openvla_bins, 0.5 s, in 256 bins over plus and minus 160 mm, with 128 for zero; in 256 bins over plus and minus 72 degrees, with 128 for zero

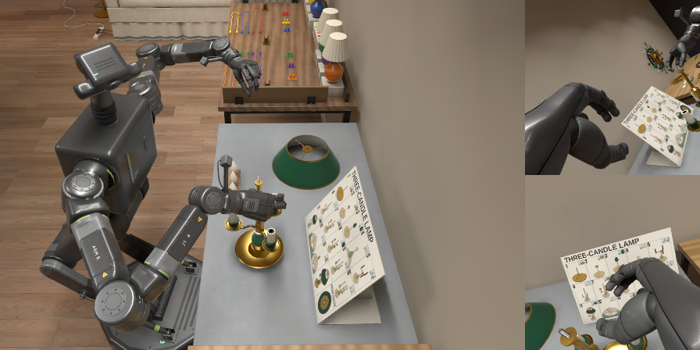R 19 60 1181, 28 -6 96, 93 24 -26, 42, tips 15 18 125, 24 75 125, 6 75 125, -10 40 65, -22 39 59. L -41 -300 1486, 40 92 5, -39 12 91, 40, tips 15 -19 125, 23 -74 126, 6 -74 125, -10 -40 66, -21 -39 60. Base. Camera 1197, 0 -73 -69

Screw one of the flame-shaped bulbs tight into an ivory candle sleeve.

104 54 143 106 110 118 110 128 128 128 128 128 128 128 128 128 128 128 128 128 128 128 128 128 128 128 128 128 106 128 128 128 128 128 128 128 128 128 128 128 128 128 128 128 128 128 128
